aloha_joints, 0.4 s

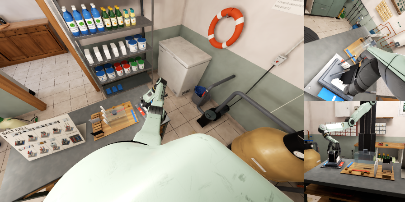R joints 52 44 40 34 -104 -137, 518 -393 120, 21 -3 -98, 12 99 0, 64, tips 20 -1 149, 19 113 150, 8 53 90, -13 48 80. Torso joints 831. Base. Camera 84 -49 940, 43 -39 -82, -67 -74 0
[0.913, 0.769, 0.706, 0.588, -1.807, -2.398, 0.56, 0.020, -0.001, 0.149, 0.019, 0.113, 0.150, 0.008, 0.053, 0.090, -0.013, 0.048, 0.080, 0.831, 0.000, 0.000, 0.000]

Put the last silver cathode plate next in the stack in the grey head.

[0.925, 0.637, 1.082, 0.644, -1.906, -2.331, 0.56, 0.020, 0.000, 0.149, 0.019, 0.112, 0.150, 0.008, 0.053, 0.089, -0.013, 0.048, 0.080, 0.831, 0.000, 0.000, 0.000]
